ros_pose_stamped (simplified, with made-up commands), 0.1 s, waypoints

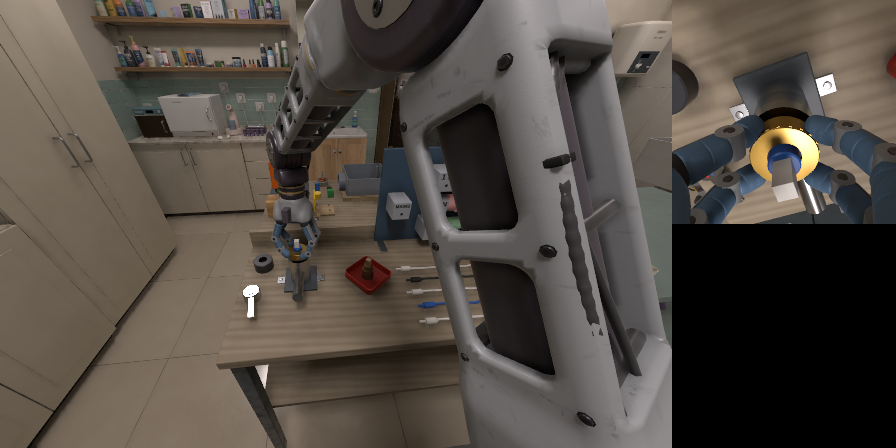R 775 237 111, -12 1 -99, -30 -95 2, 26, tips 20 -20 145, 18 22 146, -18 21 145, -18 -21 146. Camera 322 181 493, 82 -8 -56, -10 -100 0
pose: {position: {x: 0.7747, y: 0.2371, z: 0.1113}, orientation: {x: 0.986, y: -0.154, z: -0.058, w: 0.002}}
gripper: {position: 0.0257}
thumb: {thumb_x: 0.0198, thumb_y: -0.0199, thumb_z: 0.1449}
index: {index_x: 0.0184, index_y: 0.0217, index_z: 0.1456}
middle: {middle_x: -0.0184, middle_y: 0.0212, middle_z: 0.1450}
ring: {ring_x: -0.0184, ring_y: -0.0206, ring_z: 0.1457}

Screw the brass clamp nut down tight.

pose: {position: {x: 0.7747, y: 0.2370, z: 0.1118}, orientation: {x: 0.905, y: -0.422, z: -0.057, w: -0.016}}
gripper: {position: 0.0112}
thumb: {thumb_x: 0.0178, thumb_y: 0.0170, thumb_z: 0.1225}
index: {index_x: 0.0204, index_y: -0.0312, index_z: 0.1071}
middle: {middle_x: -0.0164, middle_y: -0.0298, middle_z: 0.1085}
ring: {ring_x: -0.0164, ring_y: 0.0314, ring_z: 0.1062}
